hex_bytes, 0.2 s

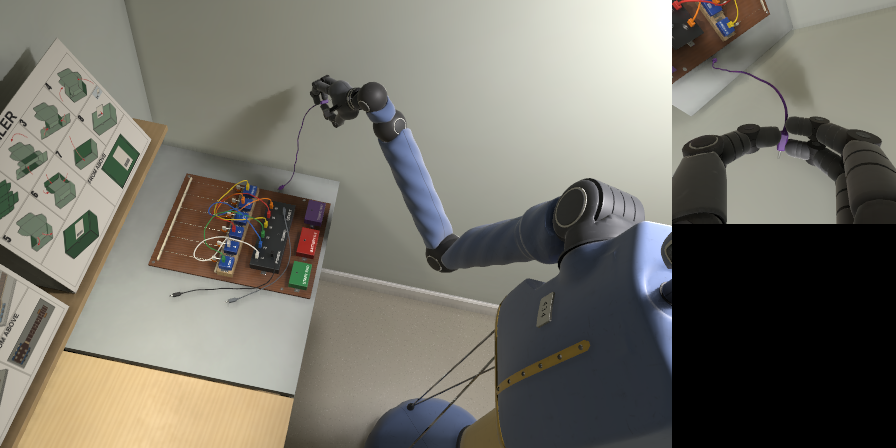R 93 1133 1172, -44 69 57, -47 -72 51, 4, tips 0 -15 159, 15 11 160, -15 12 160. Base. Camera 1557, 10 83 55, 99 -12 0

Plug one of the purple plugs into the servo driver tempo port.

7E69136E971881381FFFF800800800800800800800800800800800800
